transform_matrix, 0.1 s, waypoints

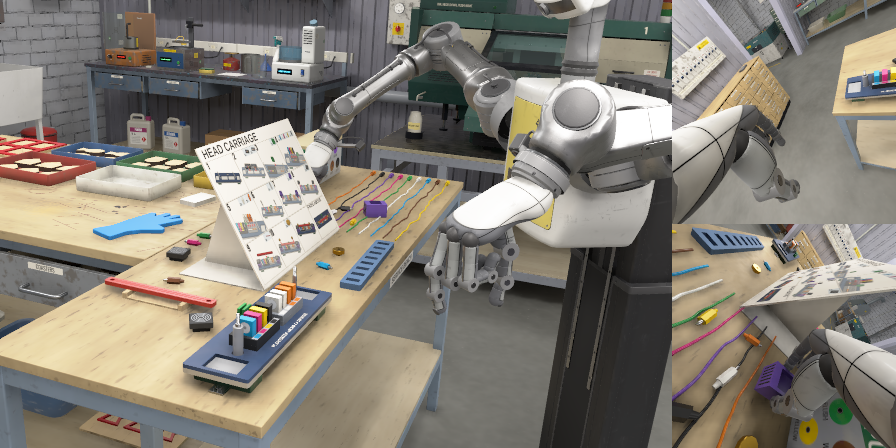R 476 -536 41, 21 -14 -97, 54 84 0, 20, tips 14 24 134, 17 74 135, 7 48 69, -11 45 61. L 433 510 230, 0 0 -100, -97 -24 0, 37, tips 13 -14 134, 16 -88 136, 7 -47 80, -11 -43 71. Base. Camera 725 1198 551, -18 -93 -31, -98 17 5
right matrix: -0.816 0.537 0.214 0.476 0.519 0.844 -0.139 -0.536 -0.255 -0.002 -0.967 0.041; gripper: 0.020; thumb: 0.014 0.024 0.134; index: 0.017 0.074 0.135; middle: 0.007 0.048 0.069; ring: -0.011 0.045 0.061
left matrix: 0.239 -0.971 0.000 0.433 -0.971 -0.239 0.000 0.510 0.000 0.000 -1.000 0.230; gripper: 0.037; thumb: 0.013 -0.014 0.134; index: 0.016 -0.088 0.136; middle: 0.007 -0.047 0.080; ring: -0.011 -0.043 0.071
base: 0.000 0.000 0.000

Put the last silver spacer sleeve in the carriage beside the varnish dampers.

right matrix: -0.812 0.543 0.215 0.472 0.525 0.840 -0.140 -0.532 -0.257 0.000 -0.967 0.033; gripper: 0.005; thumb: 0.017 0.049 0.127; index: 0.020 0.049 0.127; middle: 0.007 0.047 0.068
left matrix: 0.239 -0.971 0.000 0.433 -0.971 -0.239 0.000 0.510 0.000 0.000 -1.000 0.229; gripper: 0.038; thumb: 0.013 -0.013 0.134; index: 0.016 -0.088 0.135
base: -0.001 0.000 0.001
